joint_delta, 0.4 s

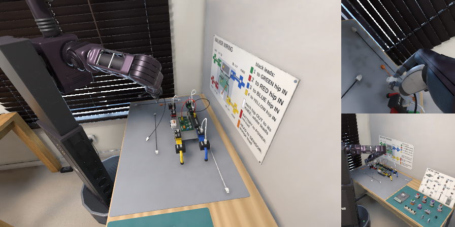R joints 7 90 -53 127 5 -12 51, 353 -263 146, 24 2 -97, 72 66 19, 2, tips 13 29 104, 13 50 106, 5 38 53, -9 36 47, -18 35 43. Torso joints 714. Base. Camera -259 -829 646, 64 49 -60, 56 -82 -8

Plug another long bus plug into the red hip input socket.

R532550378518016388860498t500510497i502489496m500500501r500500500l501499501 B500500500
